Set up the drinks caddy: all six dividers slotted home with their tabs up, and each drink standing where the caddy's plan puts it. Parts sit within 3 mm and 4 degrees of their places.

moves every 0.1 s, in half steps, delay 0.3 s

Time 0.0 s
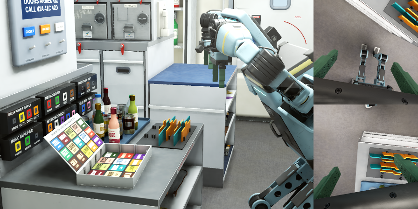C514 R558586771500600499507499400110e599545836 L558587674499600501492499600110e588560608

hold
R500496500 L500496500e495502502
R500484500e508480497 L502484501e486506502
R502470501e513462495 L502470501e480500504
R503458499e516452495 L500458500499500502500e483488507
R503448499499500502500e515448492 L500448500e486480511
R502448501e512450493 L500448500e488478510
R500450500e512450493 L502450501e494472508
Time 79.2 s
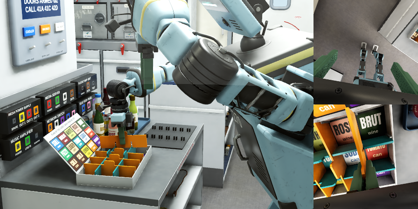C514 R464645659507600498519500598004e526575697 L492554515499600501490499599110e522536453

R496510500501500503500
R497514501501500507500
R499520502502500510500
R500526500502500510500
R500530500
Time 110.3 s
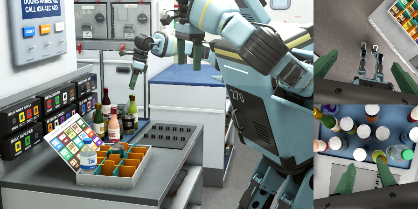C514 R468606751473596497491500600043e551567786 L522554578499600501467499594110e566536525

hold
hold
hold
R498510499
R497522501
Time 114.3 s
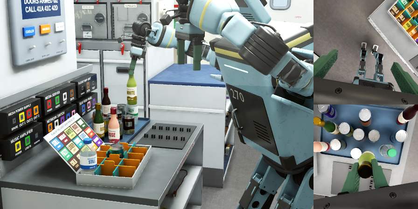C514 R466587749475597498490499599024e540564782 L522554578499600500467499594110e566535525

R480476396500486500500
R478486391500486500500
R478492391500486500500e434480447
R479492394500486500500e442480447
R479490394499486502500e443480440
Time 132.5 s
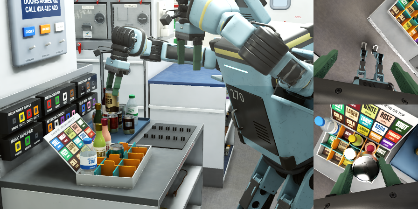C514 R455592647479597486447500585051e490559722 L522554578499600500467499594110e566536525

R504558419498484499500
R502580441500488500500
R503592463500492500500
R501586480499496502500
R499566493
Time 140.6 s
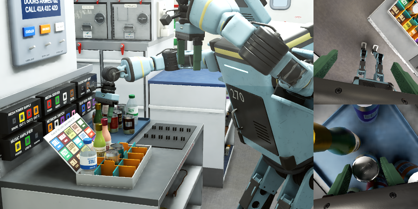C514 R436642730483597480425500566053e517577767 L522554578499600501467499594110e566535525

R500500500500500500495
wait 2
R500484500
R500466500
R500438500
R502416501
R500398500
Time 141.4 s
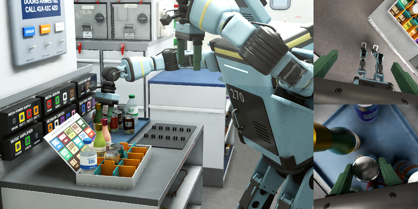C514 R436641730483597480425500566052e517576767 L522554578499600501467499594110e566536525

R500394500e496466500
R501390498e493468496
R503390495e490474493
R507394481500502500500
R513404469500504500500
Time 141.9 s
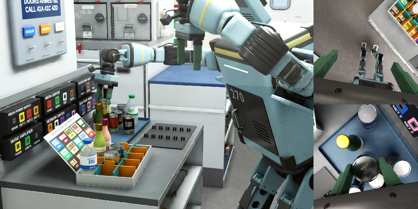C514 R436615730483597480425500566052e517569768 L522554578499600501467499594110e566536525

R521420444502506501500
R532446422503510499500
R536476409500512500500
R536502404498512499500
R539522403498512499500
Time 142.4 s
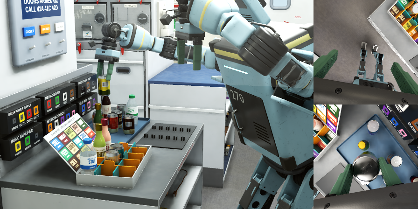C514 R440589720482597481427500569052e513563764 L522554578499600501467499594110e565536525

R538530405500512500500e483500480
R538536405500512500500
R536536404500512500500
R537538407499512497500
R535534406498512499500
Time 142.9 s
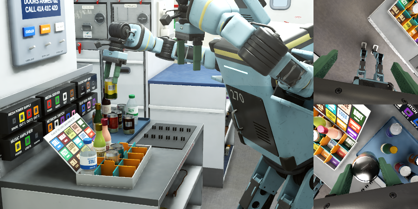C514 R450592693480597483436500577052e507563758 L522553578499600500467499594110e566535525

R536534409500512500500
R538534405500512500500
R538534405500512500500e464506433
R538534405500512500500e467504428
R537532407499510502500
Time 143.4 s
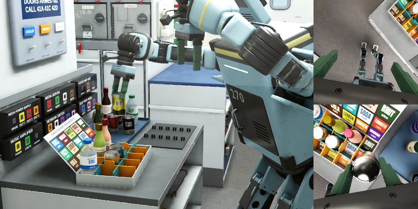C514 R461603667479597486445500584052e498567743 L522554578499600500467499594110e566536525

R537532407500510500500
R535534412500512500500
R531530419500510500500
R521528448500506500500
R510524476498504499500
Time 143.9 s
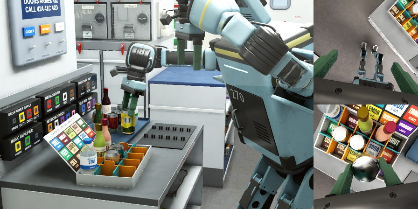C514 R471612641477597489455500589052e490570721 L522554578499600501467499594110e566536525

R504514493
R501504498
hold
hold
R501516498501500503500
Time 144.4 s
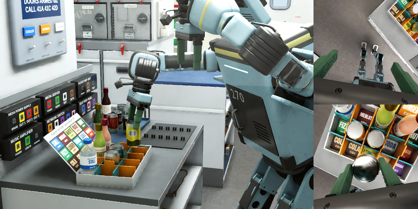C514 R475619631477597489459501591052e489572714 L522554578499600501467499594110e566536525

R501536498
R500548500
R499552502
R500556500
R500558500e504522502
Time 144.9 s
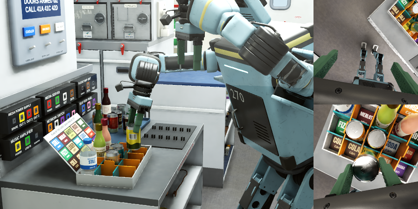C514 R475624630476597490459500591052e489576713 L522554578499600501467499594110e566536525

R500548500
R500538500
R500528500
R500518500
R500506500
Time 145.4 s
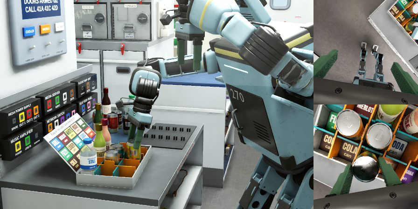C514 R475639630476596490459500591052e490582713 L522554578499600501467499594110e566535525

hold
hold
R500502500500500500510
hold
hold
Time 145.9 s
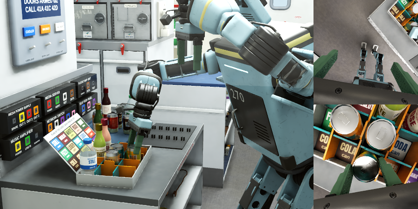C514 R475642630476596489459500591052e490583713 L522554578499600501467499594110e566535525

hold
R500492500
R500478500
R499458506
R497438514
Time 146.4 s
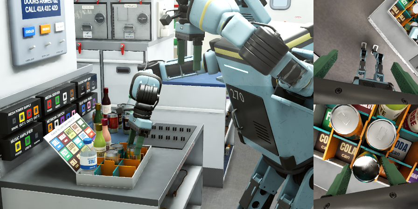C514 R475642630476596489459500591062e490583713 L522554578499600501467499594110e566536525

R489442539500498500500
R480466573500496500500
R475488595501496498506
R473496600499496497500e526486596
R474498598500496500500
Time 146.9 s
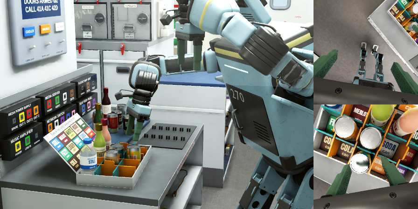C514 R473629639475596489458500591062e491577723 L522554577499600501467499594110e566536525

R474496598500496500500
R474496598500494500500
R474500601
R474498598500496500500
R474496598500496500500
